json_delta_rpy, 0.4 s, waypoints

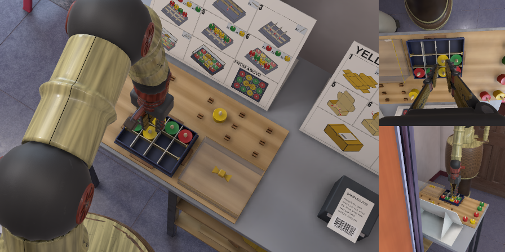R 493 -41 74, 1 0 -100, 34 94 0, 20. Camera 2 -177 1347, 37 3 -93, 20 -98 5

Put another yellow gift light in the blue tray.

{"arm": {"position": {"x": 72.5, "y": -130.5, "z": 10.9}, "rotation": {"roll": 0.1, "pitch": 0.1, "yaw": 0.0}}}
